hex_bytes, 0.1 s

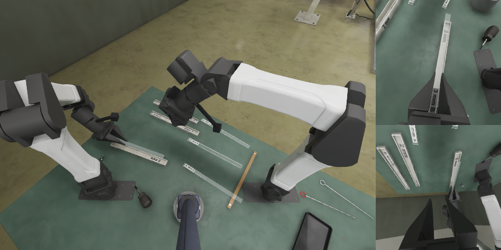R -37 450 336, -60 79 17, -27 0 -96, 32. L -259 577 325, 54 82 -20, -35 0 -94, 14. Camera 1435, 0 82 58, 100 0 0

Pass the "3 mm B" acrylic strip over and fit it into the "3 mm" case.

8008008008008008009407E6811818800800800F23
